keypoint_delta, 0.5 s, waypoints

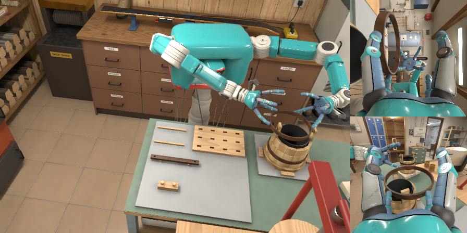R 458 761 884, 84 -2 -54, -37 70 -61, 126, tips 0 -73 124, 73 0 123, 0 72 124, -72 0 123. L 600 766 877, -90 -1 -44, 31 -72 -62, 126, tips 0 73 123, 72 0 124, 0 -73 123, -73 0 123. Base. Camera 1060, 3 69 73, 100 -5 0

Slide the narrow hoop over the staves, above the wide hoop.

R556511525495500496506489505t500501500i500500500m500489504r502500500 L551513519497490508496488510t500500500i485500504m500500501r500500500 B500500500
